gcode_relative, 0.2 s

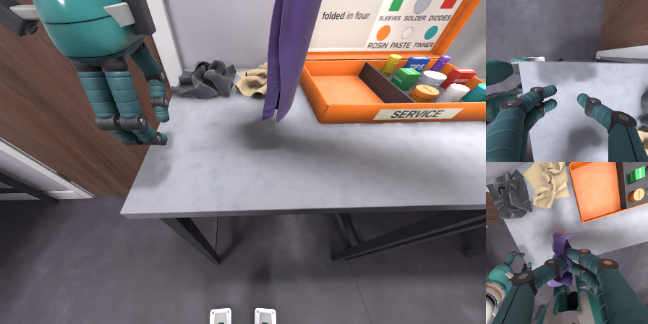R 423 -83 272, 1 0 -100, -22 -98 0, 0, tips 0 -8 144, 12 6 145, -12 7 145. L 365 121 69, 0 0 -100, 100 -1 0, 30, tips 0 24 145, 12 -23 147, -12 -23 147. Base. Head 0 52. Camera 183 0 214, 61 0 -79, 0 -100 0

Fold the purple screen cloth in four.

T1 G91 G1 X5.2 Y-12.6 Z3.8 A0.1 B0.0 C-6.9 S0.0
T2 G91 G1 X0.0 Y0.0 Z0.0 A0.0 B0.0 C0.0 S30.0
